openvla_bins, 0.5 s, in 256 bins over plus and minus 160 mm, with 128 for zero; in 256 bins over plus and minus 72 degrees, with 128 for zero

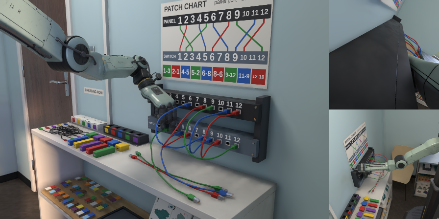R 9 65 1080, 10 96 26, 66 13 -74, 8, tips 19 37 149, 21 75 150, 8 54 77, -14 51 69. Base. Camera 411, 0 -98 -20

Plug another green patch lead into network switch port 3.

126 130 126 136 133 118 30 128 127 128 128 128 128 128 129 136 128 127 134 128 128 128
